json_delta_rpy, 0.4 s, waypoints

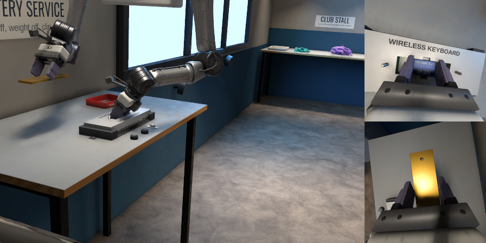R 447 -176 211, 64 -6 -76, -10 -99 0, 54. L 262 20 50, -12 -56 -82, -99 11 8, 49. Base. Camera 1587 646 442, -93 -26 -27, -29 96 5

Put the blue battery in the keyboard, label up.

{"right": {"position": {"x": 0.2, "y": 0.3, "z": 1.7}, "grip": 0.47}, "left": {"position": {"x": -1.4, "y": 0.6, "z": -2.2}, "rotation": {"roll": -0.2, "pitch": -4.2, "yaw": -0.1}, "grip": 0.41}, "base": {"forward": -0.2, "left": 0.0, "turn_left": 0.0}}
